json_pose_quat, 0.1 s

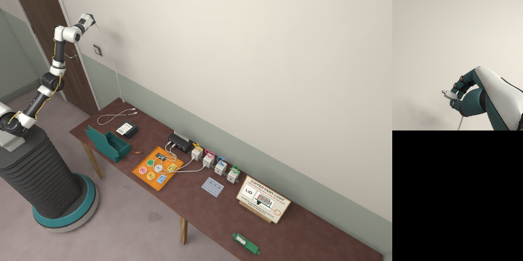R 701 -193 867, 75 33 -58, 60 2 80, 6, tips 15 36 125, 24 58 126, 6 55 125, -10 43 56, -22 42 51. Base. Camera -280 -1527 1617, 58 31 -76, 52 -86 4
{"arm": {"position": [0.701, -0.193, 0.867], "rotation": [0.206, 0.567, 0.683, 0.412], "gripper": 0.006, "thumb": [0.015, 0.036, 0.125], "index": [0.024, 0.058, 0.126], "middle": [0.006, 0.055, 0.125], "ring": [-0.010, 0.043, 0.056], "little": [-0.022, 0.042, 0.051]}, "base": [0.000, 0.000, 0.000]}

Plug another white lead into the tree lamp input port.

{"arm": {"position": [0.700, -0.195, 0.867], "rotation": [0.207, 0.566, 0.683, 0.412], "gripper": 0.000, "thumb": [0.019, 0.064, 0.113], "index": [0.021, 0.044, 0.120], "middle": [0.005, 0.044, 0.119], "little": [-0.021, 0.041, 0.052]}, "base": [-0.001, -0.042, 0.036]}
